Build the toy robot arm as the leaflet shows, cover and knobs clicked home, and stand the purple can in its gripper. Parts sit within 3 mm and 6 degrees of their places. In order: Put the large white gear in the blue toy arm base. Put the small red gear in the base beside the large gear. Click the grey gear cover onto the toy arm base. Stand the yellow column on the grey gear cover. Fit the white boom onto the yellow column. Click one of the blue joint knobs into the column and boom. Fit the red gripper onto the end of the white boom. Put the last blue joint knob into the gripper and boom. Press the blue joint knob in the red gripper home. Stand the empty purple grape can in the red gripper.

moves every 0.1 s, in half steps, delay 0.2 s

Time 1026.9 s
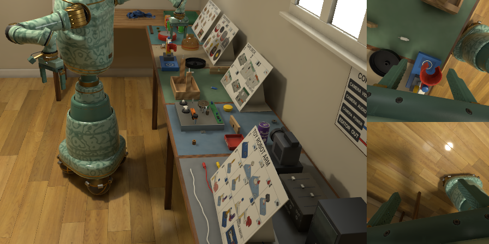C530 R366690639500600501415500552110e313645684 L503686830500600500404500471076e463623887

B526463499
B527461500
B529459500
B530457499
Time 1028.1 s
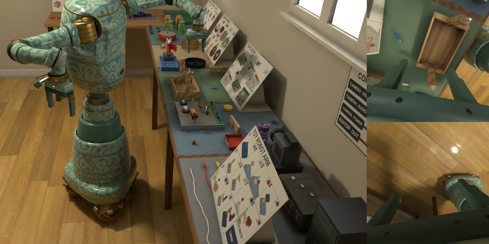C530 R392690577500600501415500553110e340645621 L530686768500600500404500471076e491623824

B536449499
B536448499
B535449499
B536448500
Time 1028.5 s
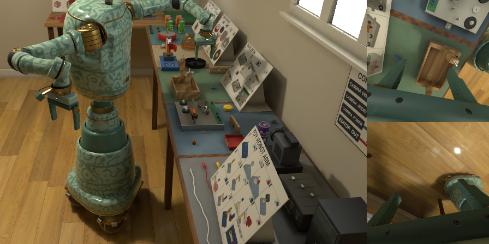C530 R403690553500600501415500553110e350645597 L541686743500600500404500471076e502623800

B536449500
B536449499
B535450499
B535451500
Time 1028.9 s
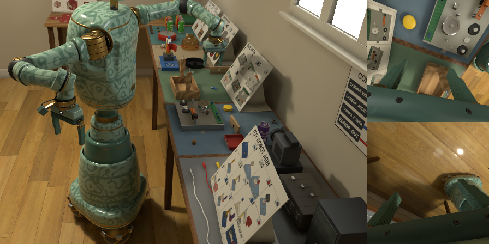C530 R413690528500600501415500553110e361645573 L552686718500600500404500471076e512623775

B534452500
B533453499
B532454499
B531456499
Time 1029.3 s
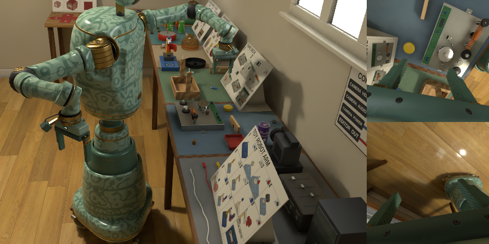C530 R423690505500600501415500553110e371645549 L562686694500600500404500471076e523623751

B529457500
B528459500
B528461499
B526463499
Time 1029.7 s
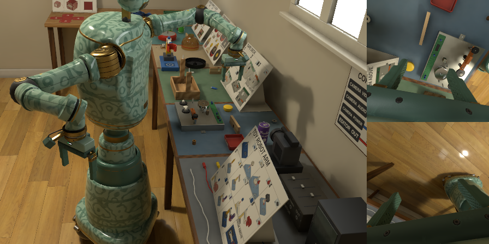C530 R432690484500600501415500553110e380645529 L571686673500600500404500472076e532623731

B525465500
B523467500
B521469499
B520471500
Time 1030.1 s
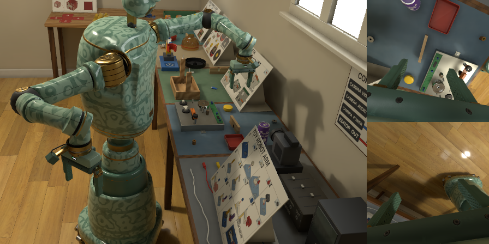C530 R439690466500600501415500553110e387645512 L579686655500600500404500472076e539623714

B519474500
B517477500
B514479500
B512482500
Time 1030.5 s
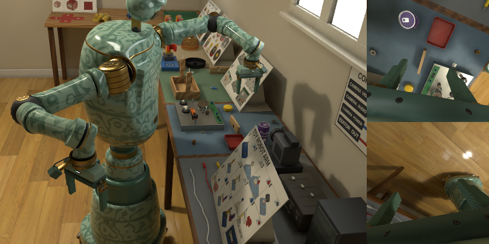C530 R445690452500600501415500553110e392645499 L585686642500600500404500472076e545623701

B511485499
B509487499
B507490500
B505493500
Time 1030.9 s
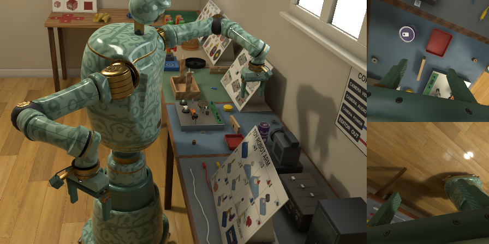C530 R448690444500600501416500554110e395645491 L588686633500600500404500472076e548623693

hold
hold
hold
hold
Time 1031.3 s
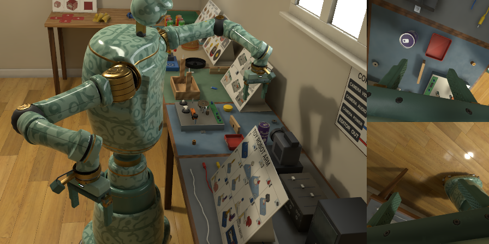C530 R449690441500600501416500554110e396645489 L590686630500600500404500472076e549623691

hold
L513520502
L527542504
L542568505500498500500
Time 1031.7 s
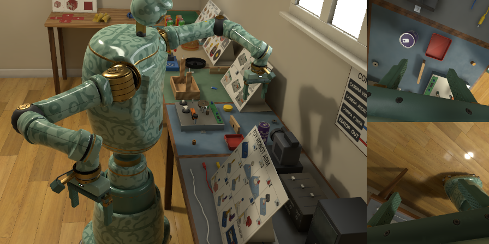C530 R449690442500600501416500554110e396645489 L590686631500600500404500472076e550624690

L555584506
L557592506
L555586506
L544568506499498497500
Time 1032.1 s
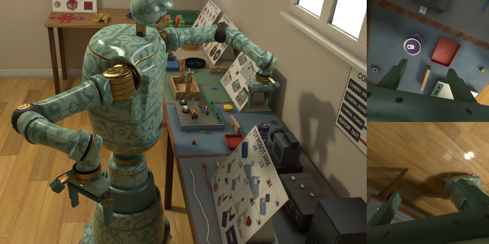C530 R449690442500600501416500554110e396645489 L599702632499600501404499471076e553635684

L530548506
L516524503
hold
hold
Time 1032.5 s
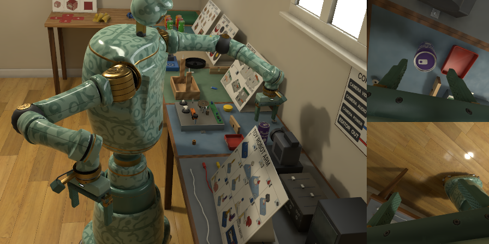C530 R449690442500600501416500554110e396645489 L608715633500600500404500471076e554643679

L500498500500500500500
L500500500
hold
hold
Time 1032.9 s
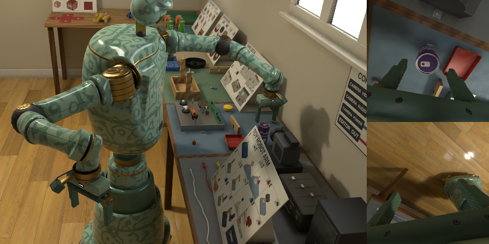C530 R449690442500600501416500554110e396645489 L608715633500600500404500471076e554643678

hold
L499522502
L498544504
L498552504
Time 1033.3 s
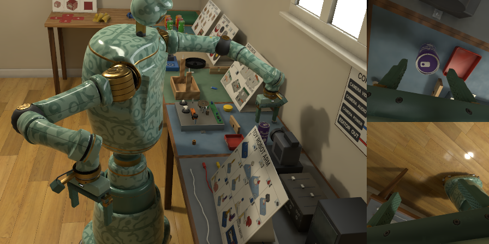C530 R449690442500600501416500554110e396645489 L608717633500600500404500471076e554644678

L499544502
L499532502
L498520499
L500508500
